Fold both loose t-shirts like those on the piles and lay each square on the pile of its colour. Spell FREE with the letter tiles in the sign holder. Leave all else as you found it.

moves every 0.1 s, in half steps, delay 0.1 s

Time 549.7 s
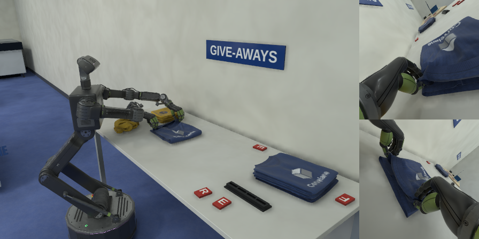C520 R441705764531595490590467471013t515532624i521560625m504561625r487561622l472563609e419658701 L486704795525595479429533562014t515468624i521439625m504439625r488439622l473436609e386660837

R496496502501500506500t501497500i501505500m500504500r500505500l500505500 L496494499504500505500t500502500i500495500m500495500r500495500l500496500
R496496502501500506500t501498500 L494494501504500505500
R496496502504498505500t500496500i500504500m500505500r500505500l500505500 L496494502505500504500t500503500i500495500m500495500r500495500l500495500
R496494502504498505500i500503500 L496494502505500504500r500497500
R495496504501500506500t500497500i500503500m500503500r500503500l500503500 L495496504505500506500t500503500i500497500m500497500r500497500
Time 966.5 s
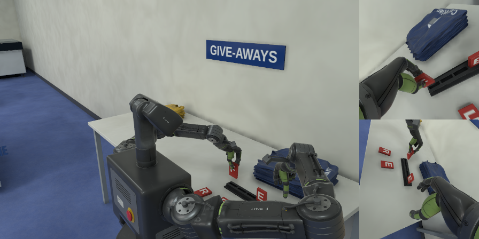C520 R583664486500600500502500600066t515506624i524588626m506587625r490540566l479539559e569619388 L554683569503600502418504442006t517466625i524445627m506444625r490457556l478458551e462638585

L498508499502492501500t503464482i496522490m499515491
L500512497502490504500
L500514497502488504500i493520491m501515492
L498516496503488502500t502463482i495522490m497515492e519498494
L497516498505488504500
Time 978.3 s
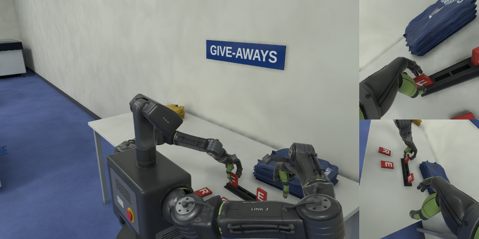C520 R583664486500600500503500600066t515506624i524588626m506587625r490540566l479539559e569619388 L554699568508600501424507435035t515478625i523428625m506429625r490459564l478460558e462646585

Lr500500502
L498494499
L498476499
L497454500t500501500m500499500
L497442500e498466503
L497438500i500499500m500499500e502464501
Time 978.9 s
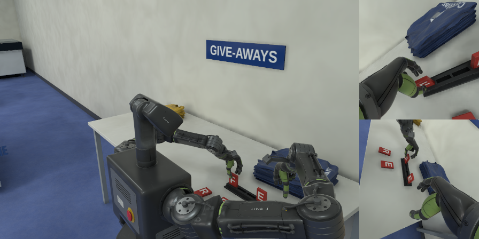C520 R583664486500600500503500600066t515506624i524588626m506587625r490540566l479539559e569619388 L554692568508600501424507435035t515478625i523428625m506428625r490459566l479460559e462644585

R494500501500496500500 L500442503490496503500
R490504503500494500500 L502448504482494504500t500501500m500499500
R484510508500492500500 L504452505478494506500
R478514513500490500500 L504454508476492505500i500499500
R473516517500490500500 L506456509476492505500
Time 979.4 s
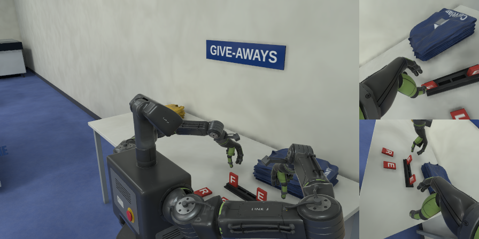C520 R581666487500600500498500600066t515506624i524588626m506587625r490540566l479539559e569620388 L555679569505599488427496432037t515479625i523427626m506427625r490459566l479460559e462637585

R470518517500490500500 L507458508478494506500t500501500m500499500
R467520521500490500500 L508460506478494506500
R466522522500492500500 L507462508476492505500
R465522521500492500500 L506464509476492505500
R465522521500490500500e507496525 L505464506478492506500
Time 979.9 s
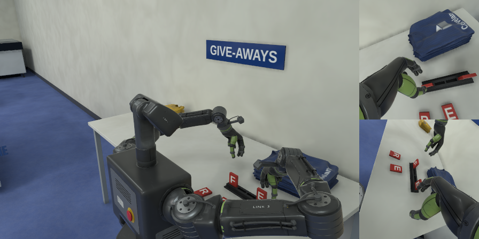C520 R573672492500600500489500599066t515506624i524588626m506587625r490540566l479539559e571621393 L557668570502594467433477430039t515480625i523426626m506426625r490459566l479460559e465634584

R465520524501490498500 L506466505481494506500
R465518527501490498500 L506466505481494506500
R461522529500490500500 L507466500481494506500
R459522532500490500500 L510464500480494503500
R457522535500490500500 L511466498482494504500
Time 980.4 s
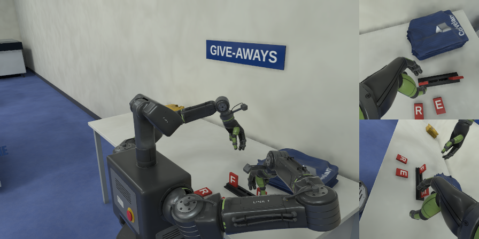C520 R563678500500600500479500598066t515506624i524588626m506587625r490540566l479539559e573621400 L559659571500586449438460432039t515480625i523426626m506426625r490459566l479460559e470631581

R456522537500490500500 L510468497482494504500
R454522538500490500500e507498552 L511470495482494504500
R454522538500490500500e504498555 L510472497481494506500
R455522541503490500500e503504557 L508476496481494506500
R455522541502492501500e501504556 L506480495482494504500
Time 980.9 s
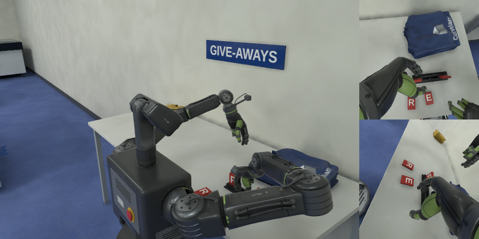C520 R552685510500600500470501595066t515506624i524588626m506587625r490540566l479539559e575621414 L563651570499576435444446437039t515480625i523426626m506426625r490459566l479460559e477628578

R458520541500492500500e500506557 L505486496482492504500
R458518541500490500500e499510556 L503492500482494504500
R458516541500492500500 L500496500
R459514542501494498500 L500498497497498500500
R459512542503494500500
